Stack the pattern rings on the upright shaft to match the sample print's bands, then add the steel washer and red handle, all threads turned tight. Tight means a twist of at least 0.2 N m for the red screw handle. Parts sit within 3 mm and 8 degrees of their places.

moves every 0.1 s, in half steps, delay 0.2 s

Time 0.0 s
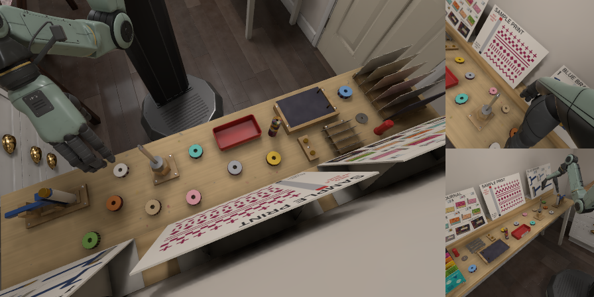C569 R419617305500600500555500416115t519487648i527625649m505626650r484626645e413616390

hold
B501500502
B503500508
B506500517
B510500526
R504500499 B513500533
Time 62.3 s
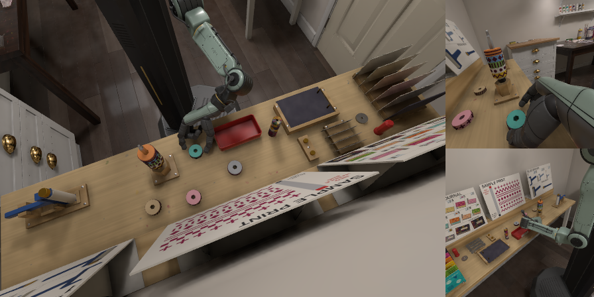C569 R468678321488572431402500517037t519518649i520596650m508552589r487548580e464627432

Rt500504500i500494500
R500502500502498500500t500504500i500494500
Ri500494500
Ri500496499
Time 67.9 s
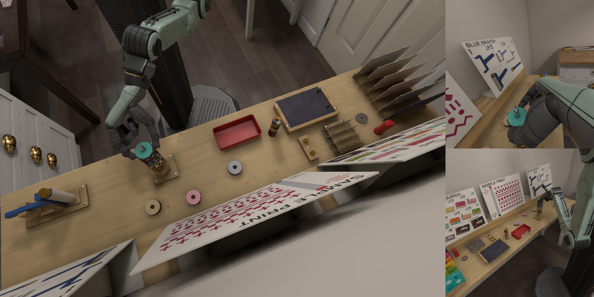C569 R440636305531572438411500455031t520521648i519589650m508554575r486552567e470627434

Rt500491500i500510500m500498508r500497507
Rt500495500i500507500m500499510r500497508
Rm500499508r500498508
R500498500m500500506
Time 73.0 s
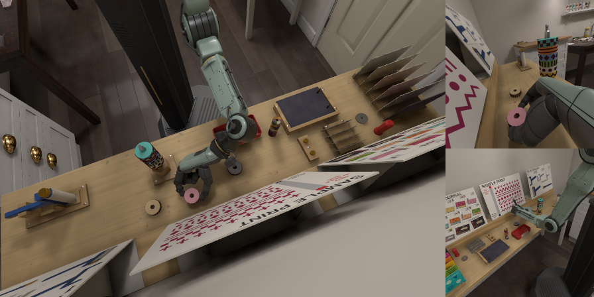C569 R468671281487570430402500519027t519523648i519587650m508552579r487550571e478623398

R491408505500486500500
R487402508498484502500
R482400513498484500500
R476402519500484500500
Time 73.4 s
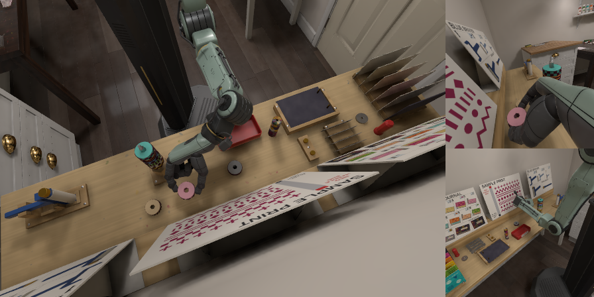C569 R467651282495570429400501508027t519523648i519587650m508553577r486551568e475625404

R467408527500484500500
R457416536498484500500
R444436548498484500500
R433458556500484500500
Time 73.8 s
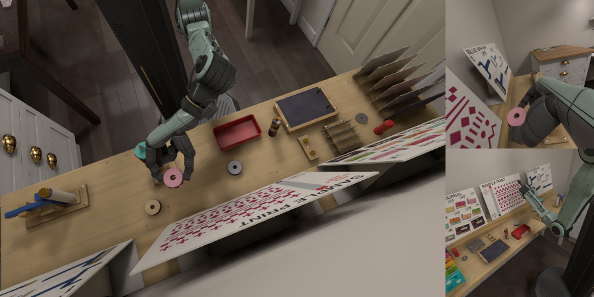C569 R462629286504570429400501495027t519523648i519587650m508553576r486551567e472626408

R429482558500484500500
R433502556498486502500
R451510541498490502500
R471508526500494500500
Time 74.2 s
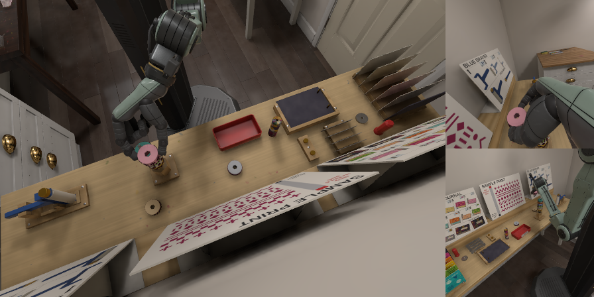C569 R447619299515570430402501480027t519523648i519587650m508553576r486551567e468627424

R486506514500498500500
R491504505
R494504503
hold
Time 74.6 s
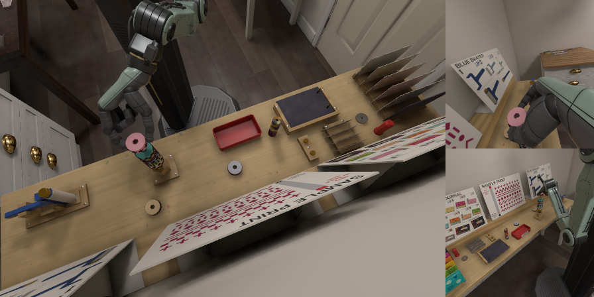C569 R441621305518570430403501476027t519523648i519587650m508553576r486551567e468627428

hold
R500500502
hold
hold
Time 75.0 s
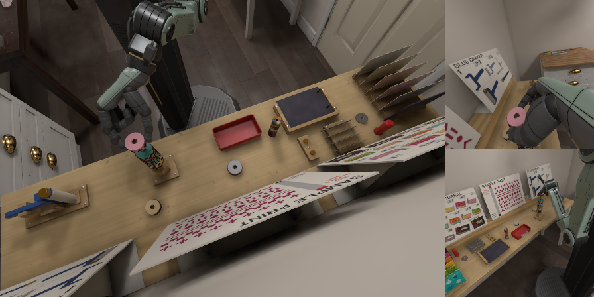C569 R440621305517570430403500476027t519523648i519587650m508553576r486551567e468627429

R500506498
R500514498
R500520500
R500522500
R500522500
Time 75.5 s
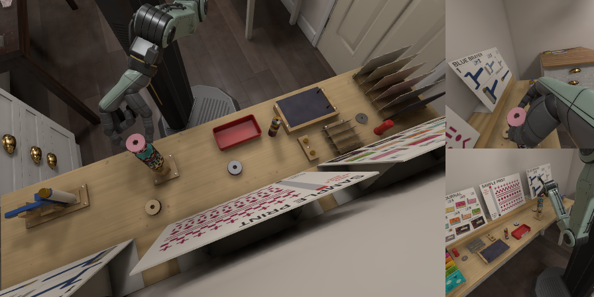C569 R440624305517570431403500476027t519523648i519587650m508553576r486551567e468627430

R500522500
R500522500
R500522502
R500516502
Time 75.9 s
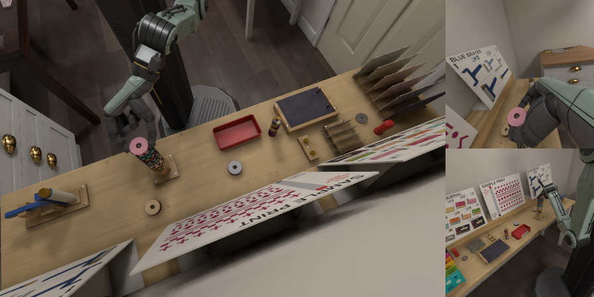C569 R440629305517570430403500476027t519523648i519587650m508553576r486551567e468627432

R500510500
hold
R500502500
hold
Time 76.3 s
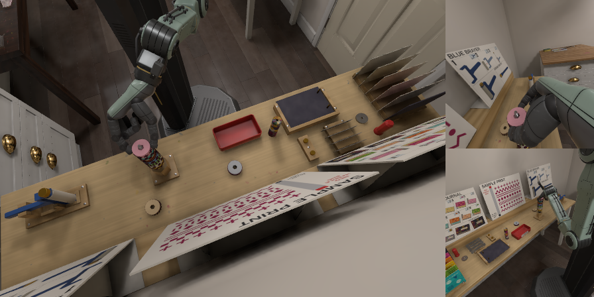C569 R440632305517570430403500476027t520523648i519587650m508553576r486551567e469627434

hold
Rt502516498i502486498m500501499r500501500
Rt501505501i501499501m500500501
Rt500490502i500513502m500499506r500499504
Rt499473501i499531500m500499510r500499506
Rt500470499i500534497m500499511r500496509
Rt500478498m499500507r500498508
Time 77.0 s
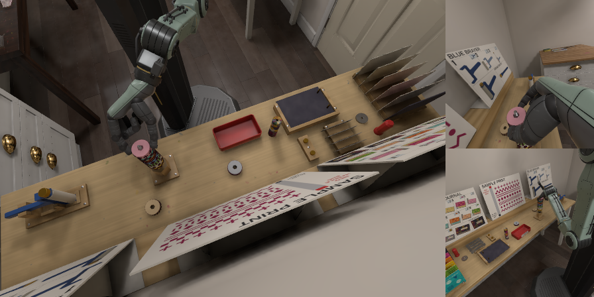C569 R440632305517570430403500476030t521523650i520591651m508553578r487551568e469627434

Rt500486497m499500504r500499506
hold
Ri500501500m500500501
Rr500500501
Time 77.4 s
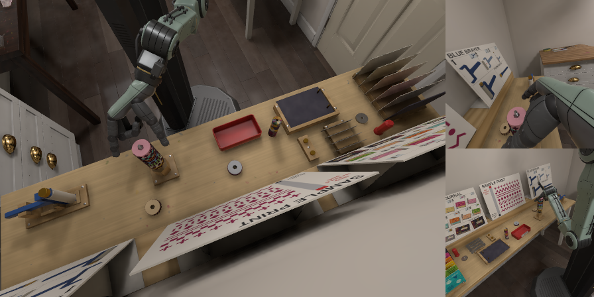C569 R440632305517570430403500476077t520492649i520624648m508552589r487548578e469627434

Rt500499500
hold
R500498500500498500500t500506501i500499500
R503482508502494502500t500510501i500495501
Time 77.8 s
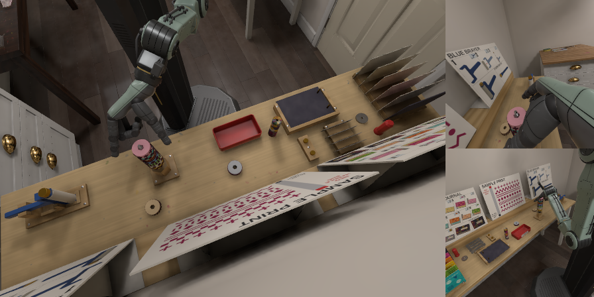C569 R440632305517570430403500476082t520487648i520625648m508552590r487548580e469627434

R510464517503490506500t500512501i500493501
R536458523505484509500t500509500i500491501
R564464528508478511500t500506500i500490500
R582478527508476511500t500504498i500490500
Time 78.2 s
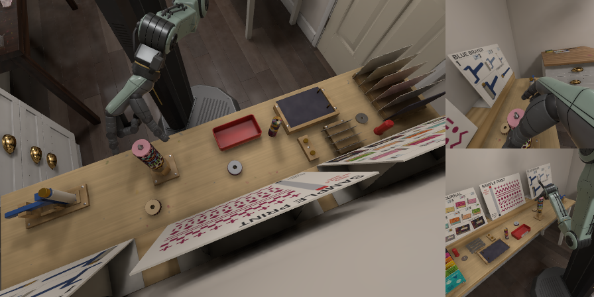C569 R441628307519571432404499472072t520495648i520620649m508552590r487548580e469627435

R594494523508476511500t500502498i500490500
R598504523508478511500t500506500i500490497
R598510521507478509500t500508500i500489491
R598512521507478509500t500509496i501489486
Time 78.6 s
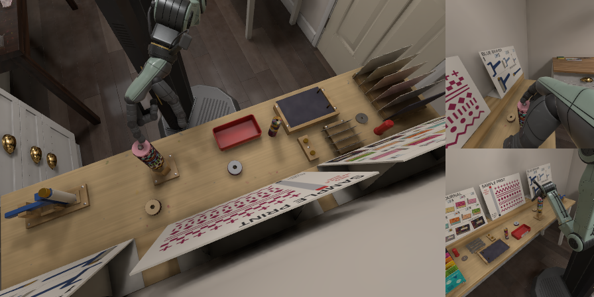C569 R461623314523577441411491455056t520503648i520606650m508552590r487548580e466627439

R600516521507478509500t500511489i500495492
R600520521507478507500t501510484i501496492
R597520519507478507500t502508490i499500500
R597524519507478509500t499503503i501493494m500500498r500500498
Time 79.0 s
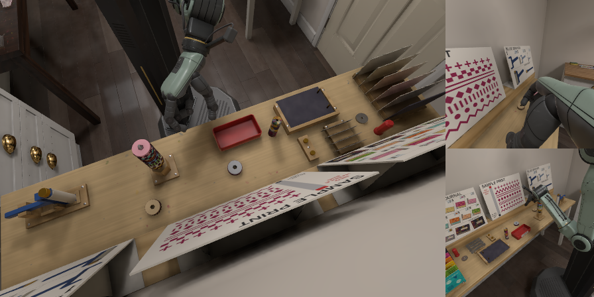C569 R480626318524582448419487443039t520514645i521593637m508552590r487548580e463626439

R597526519507478509500t499500500i501499497m501500500r500500499
R598528521507478509500t499501498i500499500
R596528521507478509500t501506494i500498502m500500498r500500498
R595530519507478509500t500498498i500501499m499500500r500500501
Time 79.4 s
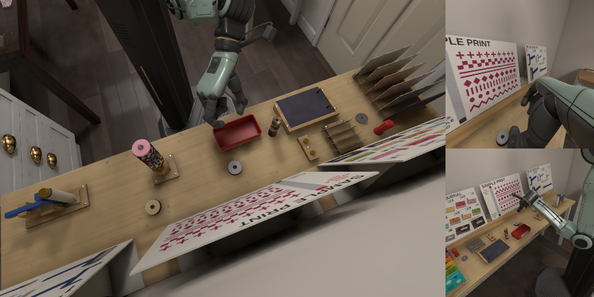C569 R505632323526586456432484429030t520521637i522589632m508552589r487548579e461627433

R595530519507478509500t500498499i500501499
R595530519507478509500t500501500i500499499m500500499r500501500
R595530519507478509500t501500497i500501500m500500501r500500501
R596532521509478509500i500501499
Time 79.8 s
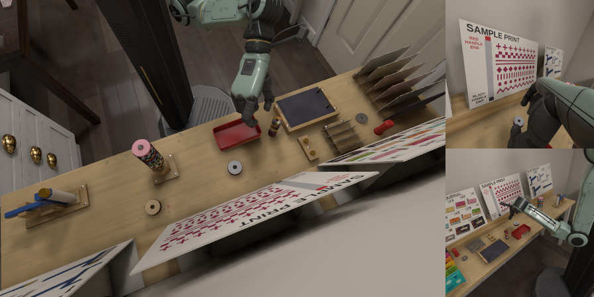C569 R523637328525590464443483419030t521522634i522590633m508552589r487548579e465627428

R598532521509478509500
R595530519507478509500
R595528519507478509500
R596530521507478509500
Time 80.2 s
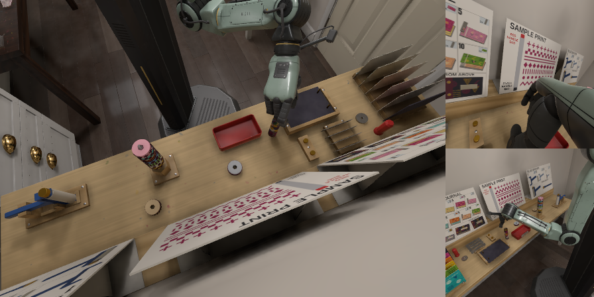C569 R544645332522594473458484411030t522522631i521591632m508552589r487548580e474627422

R596530521507478509500
R595530519507478509500
R595530519507480509500
R596530521507480509500
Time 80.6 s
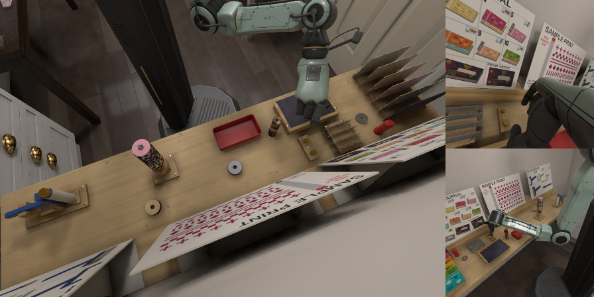C569 R566651337518596481475486404031t522522631i521591632m508552590r487548580e485626416

R596528521507478509500
R595530519507478509500
R595532519507480509500
R594534519507480509500
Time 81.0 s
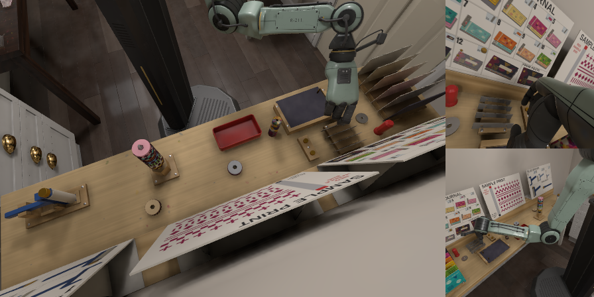C569 R587658342512599489491490401031t522522631i521591632m508552590r487548580e500621412

R592538520507478509500
R581544517507478507500
R569546515505480507500
R546540510505486505500
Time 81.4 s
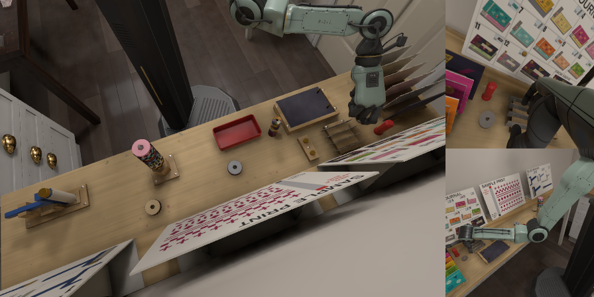C569 R608667347505600496508495400031t522522631i521591632m508552590r487548580e517613408

R523530503504490501500
R508522501502494500500
R502514500500498500500
R502506500500498500500
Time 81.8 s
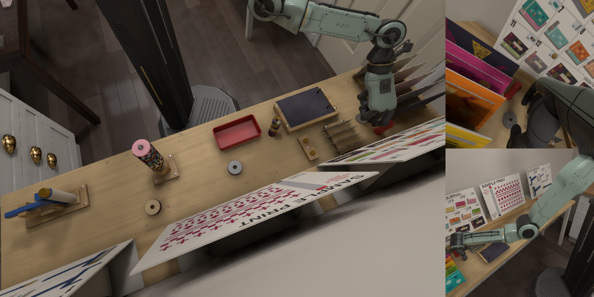C569 R618675349500600500520500402031t522522631i521591632m508552590r487548580e527606405

R502502500
hold
hold
hold
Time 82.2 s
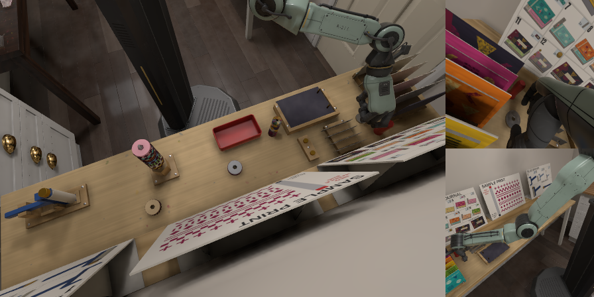C569 R619677349500600500521500402031t522522631i521591632m508552590r487548580e528605405

R500512500
R502524502
R502526502
R500522500
R498516500
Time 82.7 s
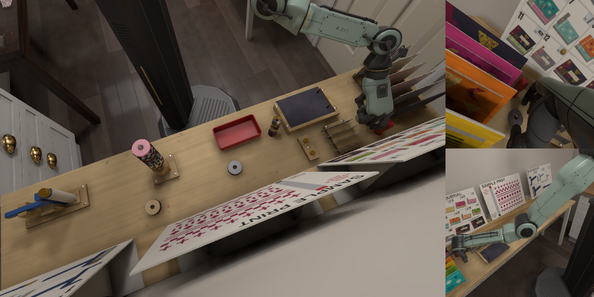C569 R619681349500600500521500402031t522522631i521591632m508552590r487548580e529605405

R500510500
R500506500
R500504500
hold
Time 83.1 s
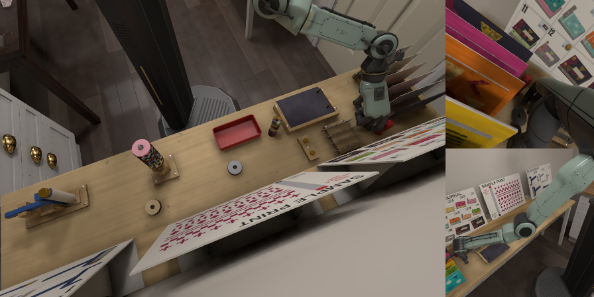C569 R619684349500600500521500402031t522522631i521591632m508552590r487548580e530604404

hold
Rt500501498i500499498
Rt501505498i501495498
hold
Ri501495500
Ri501495500
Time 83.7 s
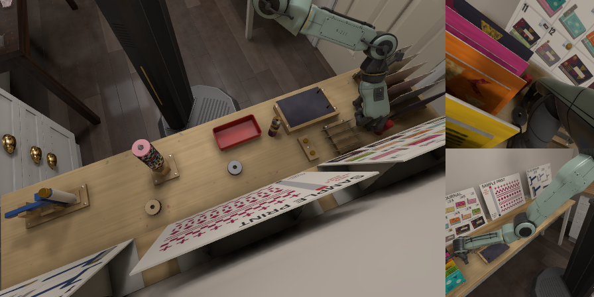C569 R619685349500600500521500402028t522523629i522589630m508552590r487548580e530603404

Rt500501500i501495500
Rt499504500i500495500
Rt500504500i500495500
Rt500500499i500499500
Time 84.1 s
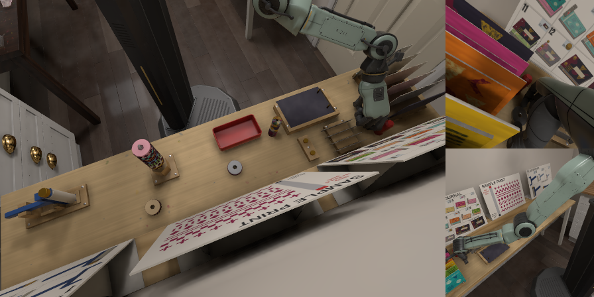C569 R619685349500600500521500402021t523527629i523582630m508552590r487548580e530603404

R500502500t500502498i500497498m500500498r500500498
Rt500505498i501495497m500500496r500500496
R500502500i501494498
Rm500500496r500500496
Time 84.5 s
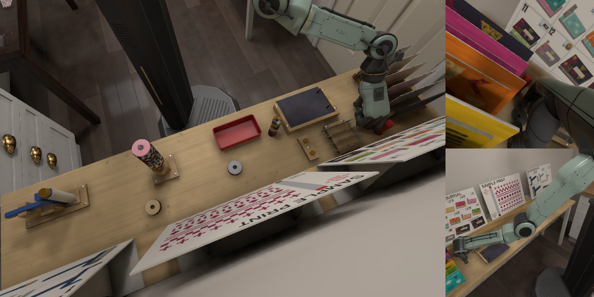C569 R619685349500600500521500402020t522527629i523582631m508552589r487548580e530603404

Rm501500496r500500497
Rr500500497
Rm500500496r500501497
hold
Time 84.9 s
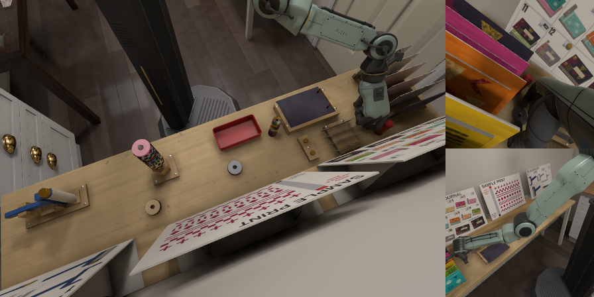C569 R619685349500600500521500402020t523528629i523582631m508552584r487548575e530603404

Rm500500496r500501497
hold
R500498500i501493497m500501497r500501497
R496480499500504500500
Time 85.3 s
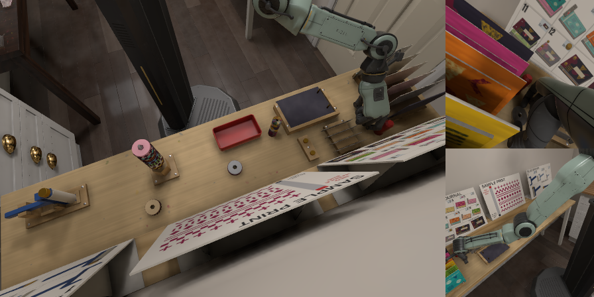C569 R619685349500600500521500402020t522528629i523582631m508552580r487549571e530603404

R490460497500508500500
R475448493500510500500m500501499r500502499
R460442489500510500500
R444442486500512500500
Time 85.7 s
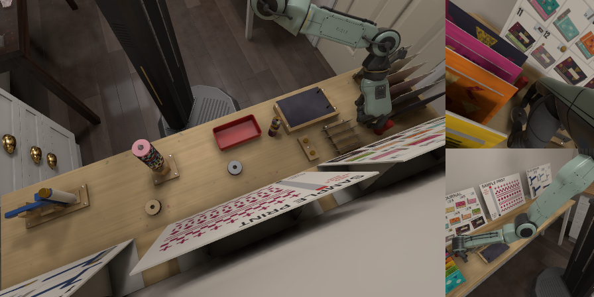C569 R618680349500600500518500402020t523528629i523582631m508553577r487550568e528605405

R429446480500514502500
R418450477500514502500
R412454478500514502500
R410460476500514502500
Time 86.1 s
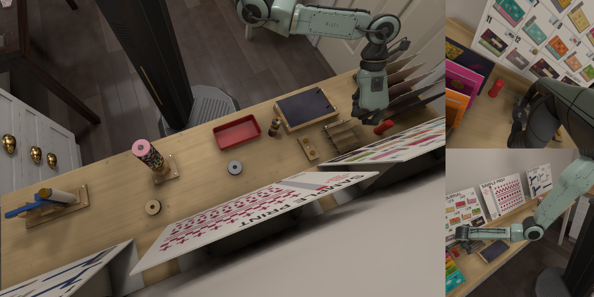C569 R606667346501600500509500400021t523528629i523582631m508554576r487552568e518612406

R408462474500514502500
R408464474500514502500
R406466475500514502500
R406470475500514502500
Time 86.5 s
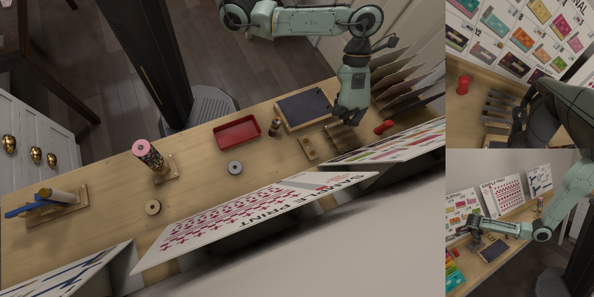C569 R586658341501600500499500400021t523528629i523582631m508554576r487552568e506618407

R406472475500514502500
R404472475500514502500
R404474475500514502500
R403476473500514502500
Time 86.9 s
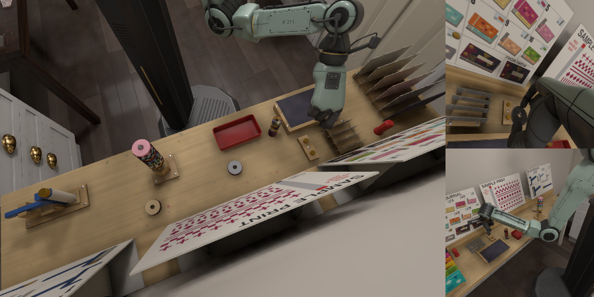C569 R565651335501600500488500401021t523528629i523582631m508554576r487552568e495622409

R403478473500516502500
R404478475500516502500
R404478475498514502500
R403480473498514502500
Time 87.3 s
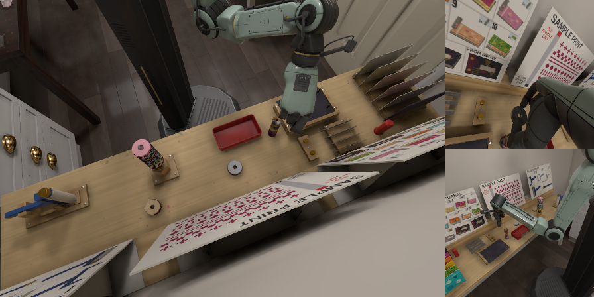C569 R543645330501600500477501403021t523528629i523582631m508554576r487552568e486625410

R403480473500514502500
R402478475500514502500
R404478475498514502500
R403478473498514502500
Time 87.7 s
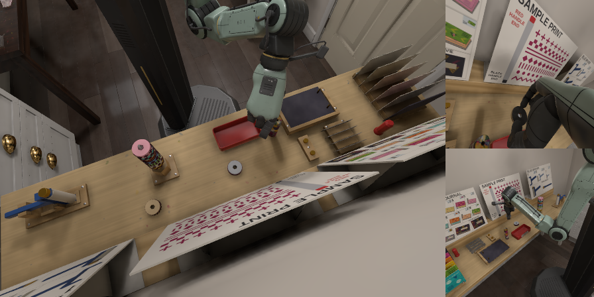C569 R519640324501600500466501406021t523528629i523582631m508554576r487552568e478626412

R403478473500514502500
R404480475500516502500
R404480475500516502500
R403478473499514504500
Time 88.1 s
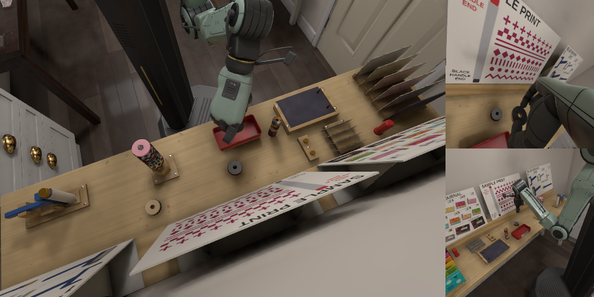C569 R500635319501600500457501410021t523528629i523582631m508554576r487552568e475626411

R401476473499514504500
R404478475500514502500
R404480475500514502500
R401482473498514502500
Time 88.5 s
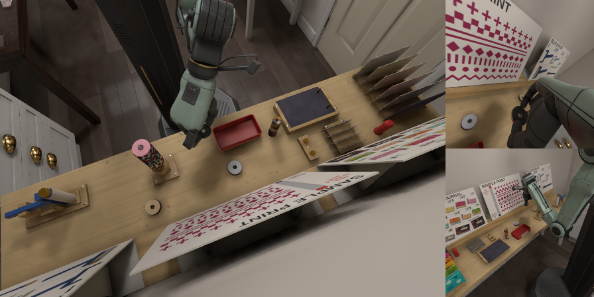C569 R478631313501600500447500415021t523528629i523582631m508554576r487552568e473626407

R403486473498514502500
R408490474500514502500
R416494477500512502500
R435500483498510502500
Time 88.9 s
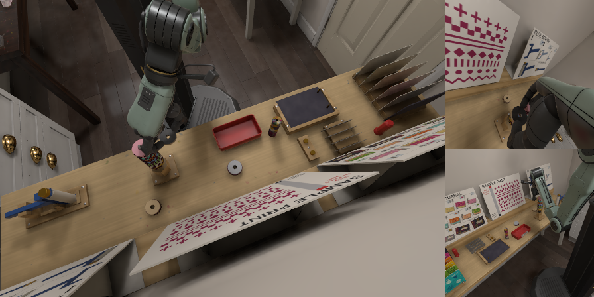C569 R454627307501600500438501422021t523528629i523582631m508554576r487552568e467624398

R460502489498506502500
R479502495498504502500
R488500498t498504498
R494500497
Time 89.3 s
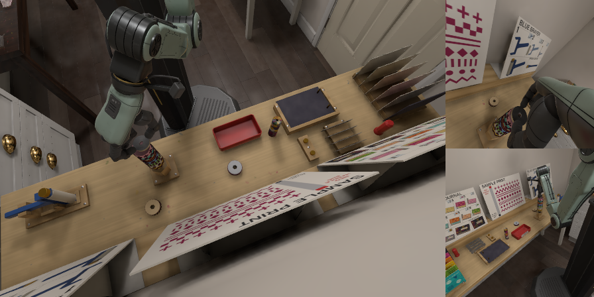C569 R442627304501600500433501425021t523528629i523582631m508554576r487552568e465623396

hold
hold
hold
hold
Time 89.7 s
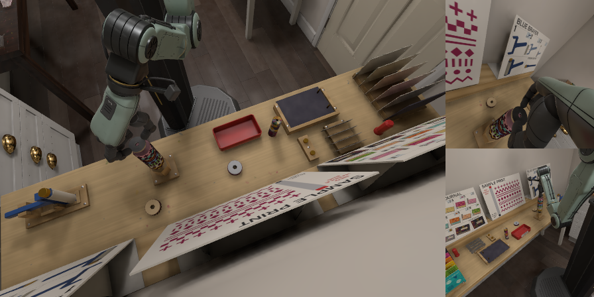C569 R440627303500600500433500426021t522528629i523582631m508554576r487552568e464623396

R500502502
R500504500
R500506500
R500508500
R500508502
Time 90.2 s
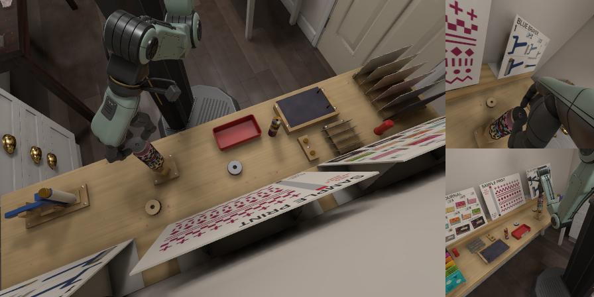C569 R440627303500600499433499426021t522528629i523582631m508554576r487552568e465623396

R500508502
R500508500
R500506500
R500506500
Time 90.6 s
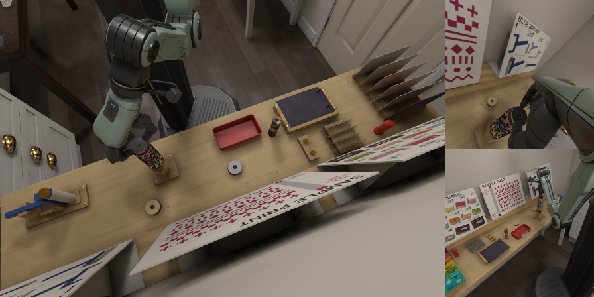C569 R440629303500600500433500426021t522528629i523582631m508554576r487552568e465624397

R500508500
R500508500
R500506500
R500506500
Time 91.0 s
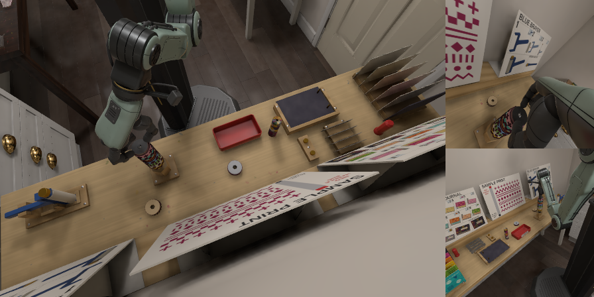C569 R440631303500600500433500426021t522528629i523582631m508554576r487552568e465624399

R500500500
hold
hold
hold
hold
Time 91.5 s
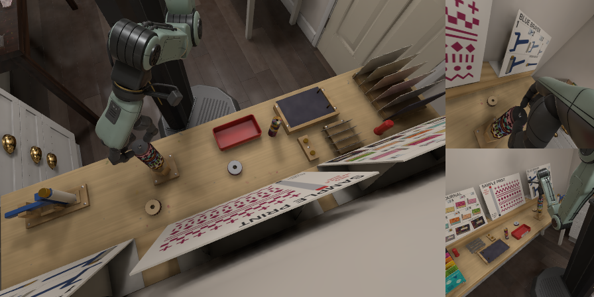C569 R440631303500600500433500426021t522528629i523582631m508554576r487552568e465624399

hold
Rt500504499i501493498
Rt500503501i500496502
Rt501497510i498509514m500499503r500499501
Rt499479519i496529519m500498508r500498505
Rt497465518i496537515m500499510r500497508
Rt500469509i498538506r500499508
